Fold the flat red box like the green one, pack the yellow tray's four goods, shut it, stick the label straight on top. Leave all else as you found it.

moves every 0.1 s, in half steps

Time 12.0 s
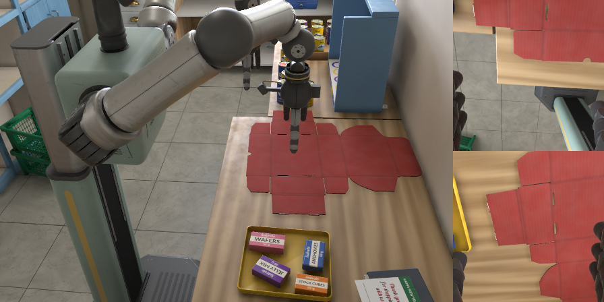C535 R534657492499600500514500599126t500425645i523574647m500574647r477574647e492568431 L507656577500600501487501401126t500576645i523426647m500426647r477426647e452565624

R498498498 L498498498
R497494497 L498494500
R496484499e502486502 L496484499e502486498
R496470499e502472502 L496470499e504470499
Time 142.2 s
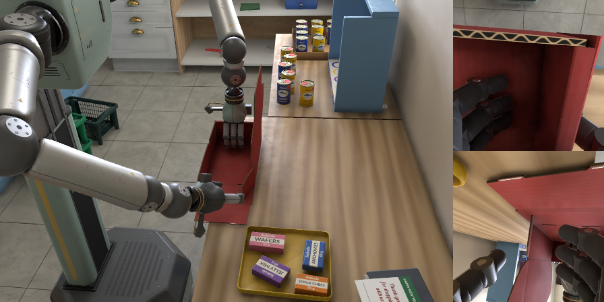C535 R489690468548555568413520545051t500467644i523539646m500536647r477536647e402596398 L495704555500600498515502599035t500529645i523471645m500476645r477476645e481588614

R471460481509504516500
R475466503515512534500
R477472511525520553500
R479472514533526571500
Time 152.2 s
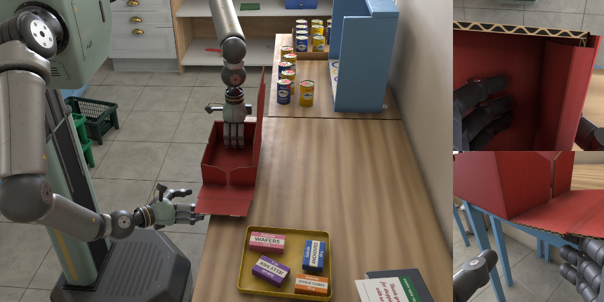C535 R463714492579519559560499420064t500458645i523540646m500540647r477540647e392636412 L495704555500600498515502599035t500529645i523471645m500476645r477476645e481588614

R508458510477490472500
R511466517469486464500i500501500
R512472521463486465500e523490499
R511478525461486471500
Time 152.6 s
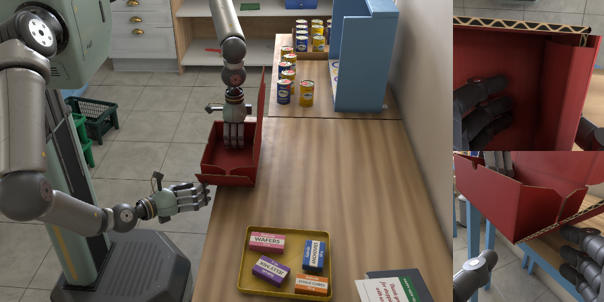C535 R465705495577514562563468429064t500458645i523540646m500540647r477540647e394633410 L495704555500600498515502599035t500529645i523471645m500476645r477476645e481588614

R510482527462486479500
R508484526462486486500
R509478525461484489500
R510452519464484494500i500499500
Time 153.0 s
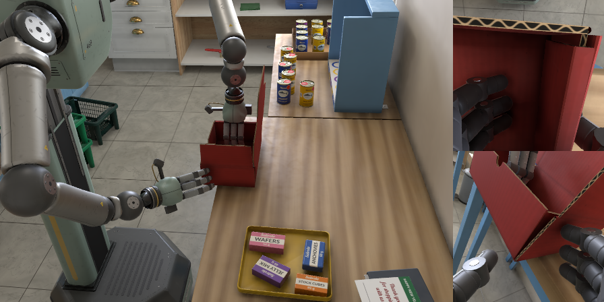C535 R467701500573522565564443449064t500458645i523541646m500540647r477540647e398627408 L495704555500600498515502599035t500529645i523471645m500476645r477476645e481588614

R511428515466484495500
R513430517470484495500i500500501
R516444520470482497500 Lt500488497i500503501m500501501r500501501
R522466523471482500500 Lt500487497m500502501r500502501
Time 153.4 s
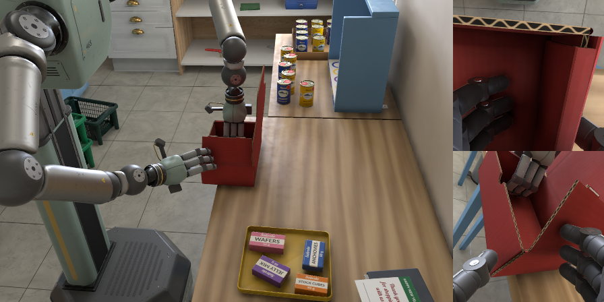C535 R469690502567534566566432468064t500458645i523541647m500540647r477540647e398615402 L495704555500600498515502599034t500529645i523472645m500477645r477477645e481588614

R524480520469486501500e529470496 Lt500490498
R520492519465494511500 Lt500492498i500502501m500501501r500501501
R514498520459504520500 Lt500493499i500501501m500500501r500500501
R510502519454510525500 Lt500494499
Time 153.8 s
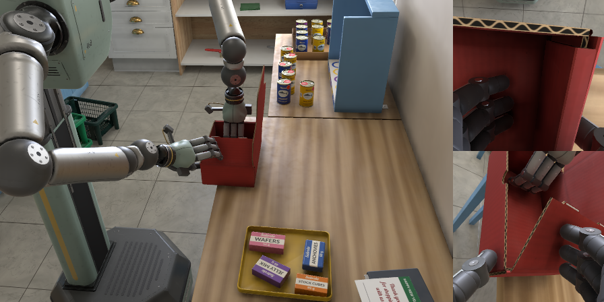C535 R473686506560552560571430490065t500458645i523541647m500540647r477540647e405610402 L495704555500600498515502599034t500528645i523472645m500477645r477477645e481588614

R510504519451512528500e603484533 Lt500496499i500500501m500499501r500499501
R510504521448494523500t500501500e632468552 Li500499501r500498501
R507506524446464515500i500498500e637456565 Lt500497499m500498501
R503508525446446513500e632452578
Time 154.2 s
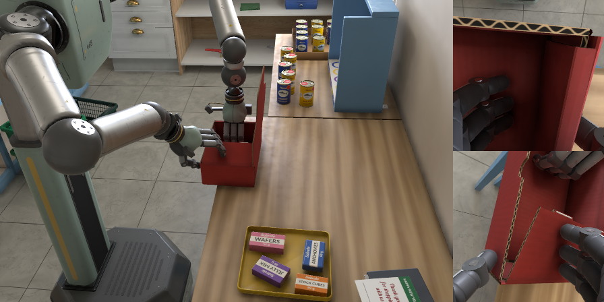C535 R474688510547581536580444522065t500458645i523541647m500540647r477540647e428604411 L495704555500600498515502599034t500529645i523472645m500477645r477477645e481588614

R500510527448438513500i500498499e623452591
R502514521454452521500i500498499e611458600 Lt500496499
R506520511463480529500e593468598 Lt500495499i500500501m500499501r500499501
R509524504471498530500i500501500
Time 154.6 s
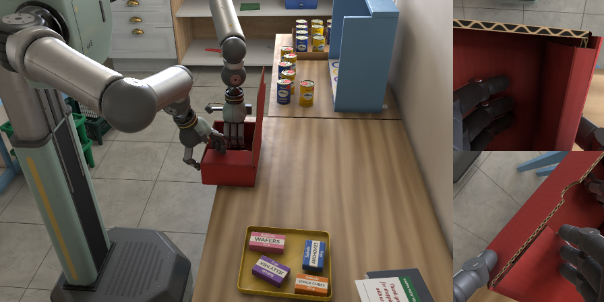C535 R473691513525595520572468562065t500458645i523539646m500540647r477541647e450596429 L495704555500600498515502599034t500529645i523472645m500477645r477477645e481588614

R508528500477504532500e554486582 Lt500494499
R503530495479506528500r500499500e541488564
R501530488483506523500e528498551
R498526483488504518500t500502500
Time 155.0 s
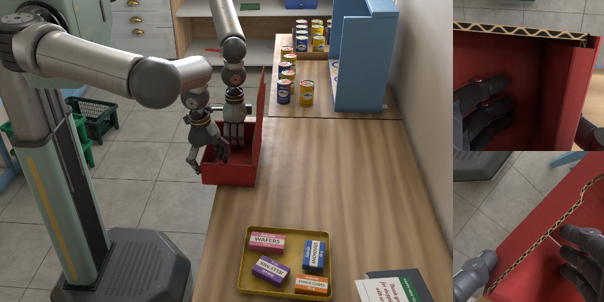C535 R474695512508599506577490564065t500458645i523540646m500540647r477541647e459593443 L495704555500600498515502599034t500529645i523472645m500477645r477477645e481588614

R495520476491502514500
R493514476494502509500
R494508482495502505500t500500501r500497499
R496504489t500499500 Lt500496499
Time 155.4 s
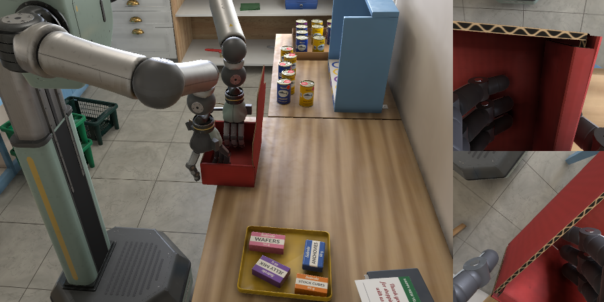C535 R473699507500600499578501563064t500459645i523540646m500540647r477543647e459594444 L495704555500600498515502599034t500529645i523472645m500477645r477477645e481588614

R499502496500500502500r500495500
Rr500494500
hold
Rr500496500
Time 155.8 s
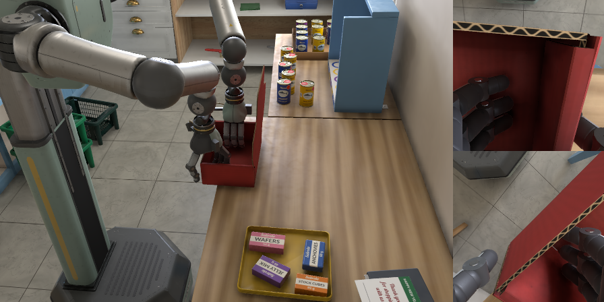C535 R473699507499600499578501563065t500458645i523540646m500540647r477543646e459594444 L495704555500600498515502599034t500529645i523472645m500477645r477477645e481588614

R503500495500482500500t500504500i500496500m500496500r500499500
R512502484500450500500t500505500i500495500m500495500
R519502478500426500500t500505500i500495500m500495500r500500501
R522502474502414498500t500505500i500495500m500495500e498472491
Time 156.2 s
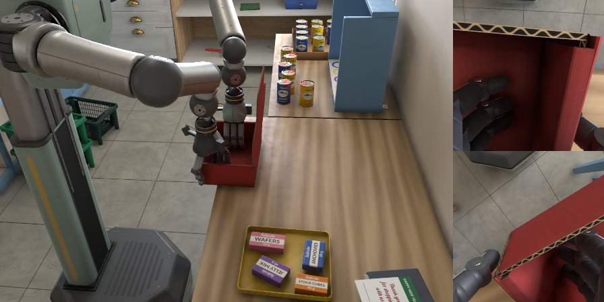C535 R475700504499600499554501584057t500462645i523536646m500536647r477543646e459592443 L495704555500600498515502599034t500529645i523472645m500477645r477477645e481588614

R521500480502424498500t500505500i500495500m500495500e499478496
R515500489500450500500t500505500i500495500m500499500r500500499e502488502
R509502496500474500500t500505500i500500501r500500499
Rt500505500i500501500
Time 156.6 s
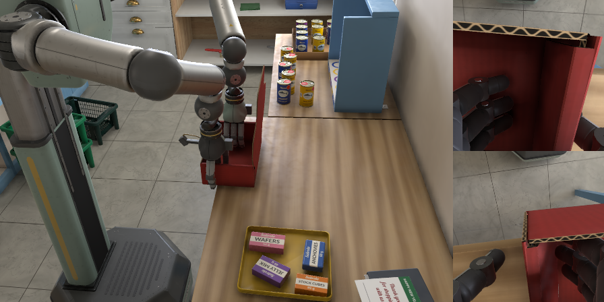C535 R479700501500600500516500599051t500467645i523534647m500535647r477543646e459589442 L495704555500600498515502599034t500529645i523472645m500477645r477477645e481588614

R502500500t500505500i500499500r500501500
Rt500505500i500499500
R502500502t500505500i500499500
R502502500t500505500
